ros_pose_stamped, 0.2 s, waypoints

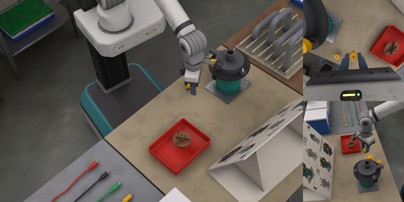R 656 9 118, 0 0 -100, 71 -70 0, 26. Camera 1514 -575 1368, -56 27 -78, 53 84 -9
pose: {position: {x: 0.6565, y: 0.0091, z: 0.1180}, orientation: {x: 0.922, y: 0.386, z: 0.000, w: 0.000}}
gripper: {position: 0.0260}

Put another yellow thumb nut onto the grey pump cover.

pose: {position: {x: 0.6642, y: 0.0358, z: 0.1531}, orientation: {x: 0.802, y: 0.598, z: 0.000, w: 0.000}}
gripper: {position: 0.0156}
